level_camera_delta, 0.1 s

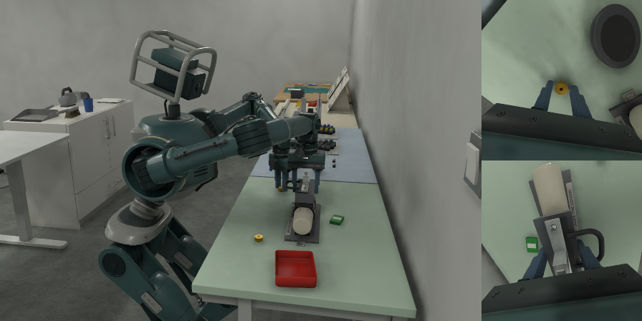R 200 483 1245, 1 100 -1, -98 1 19, 56. L 151 578 1511, 1 100 0, 49 0 -87, 34. Base. Camera 598, 0 30 95, 100 0 0

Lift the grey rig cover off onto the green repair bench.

R500500500500500500495 L500485500500500500500 B500500500
